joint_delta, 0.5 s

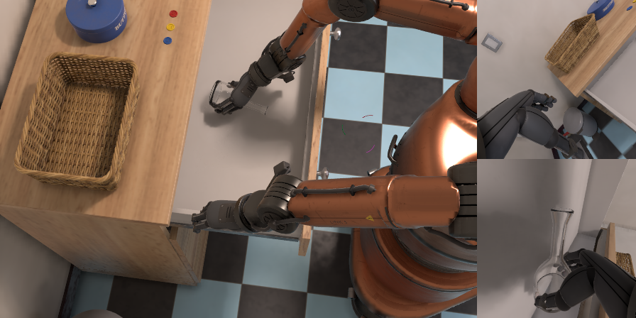R joints 2 74 -21 86 -47 -40 -50, 623 -179 34, 70 -25 -66, 25 96 -10, 57, tips 12 5 105, 18 74 105, 3 76 105, -11 75 102. L joints -5 23 -11 107 -41 13 26, 543 231 317, 0 0 -100, -100 0 0, 81, tips 13 10 103, 18 -89 104, 3 -89 105, -11 -90 102. Torso joints 111. Camera 434 521 1361, 9 -37 -92, -99 -14 -4

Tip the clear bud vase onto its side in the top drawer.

R496506489500506491473485t501526496i499486499m500491499r501495500
